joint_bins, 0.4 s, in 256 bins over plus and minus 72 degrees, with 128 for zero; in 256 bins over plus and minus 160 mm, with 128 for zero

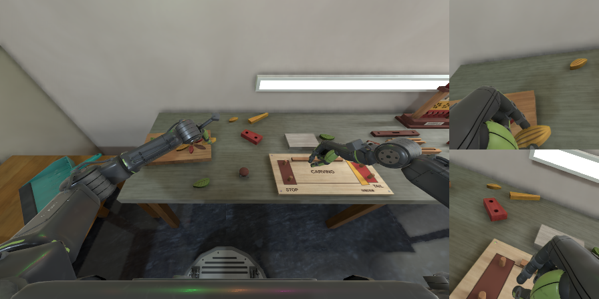R joints 2 78 -8 113 81 -47 27, 438 -337 866, -2 38 -93, 100 4 -1, 0, tips 15 38 124, 16 56 126, 7 43 74, -10 40 66, -21 39 60. L joints 57 28 -65 94 26 -72 91, 596 75 833, 18 -36 -92, -92 -39 -2, 11, tips 16 -27 124, 16 -62 125, 7 -45 63, -11 -43 56, -22 -42 51. Torso joints 362. Base. Head 0 49. Camera 100 -2 1328, 66 0 -75, 0 -100 0

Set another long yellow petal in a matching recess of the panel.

128 128 128 128 128 128 128 0 128 128 128 128 128 128 128 128 128 128 128 128 128 128 128 131 138 128 122 156 154 89 0 128 128 128 128 128 128 128 128 128 128 128 128 128 128 128 128 128 128 128 128 128
